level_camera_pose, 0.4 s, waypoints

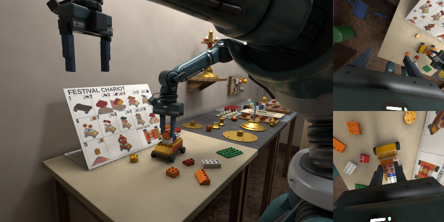R 10 245 749, 0 100 -1, -88 1 48, 30. L -180 0 480, -1 100 1, 48 0 88, 88. Base. Camera 346, 1 21 98, 100 -3 0
R503561437500600499412501548030 L455500370499600501548500588088 B500500500

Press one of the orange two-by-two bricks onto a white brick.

R503565437501600498412501548000 L455500370500600500547500588088
